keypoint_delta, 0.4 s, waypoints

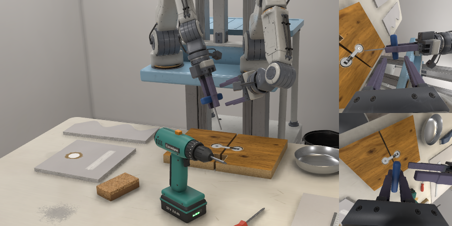R 117 509 1471, 25 91 -34, 53 -43 -73, 17. L 157 474 1459, -53 43 73, -25 -90 35, 50. Camera 679, -2 34 94, 100 5 0

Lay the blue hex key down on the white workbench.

R500500499509493489490508514 L480517528
